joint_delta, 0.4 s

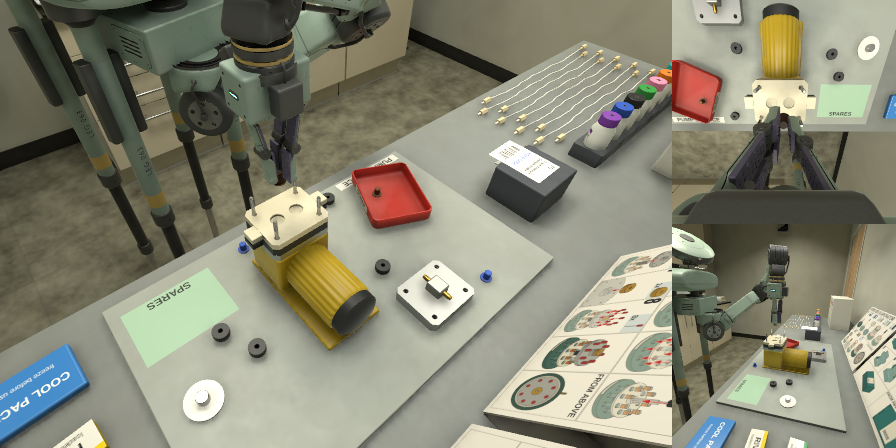R joints -34 123 60 96 51 111 115, 579 -178 230, 0 0 -100, -24 -97 0, 9. Torso joints 600. Base. Camera 879 -473 574, -38 56 -74, 81 58 2

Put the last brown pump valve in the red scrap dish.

R358437463562524519540498 B500500500
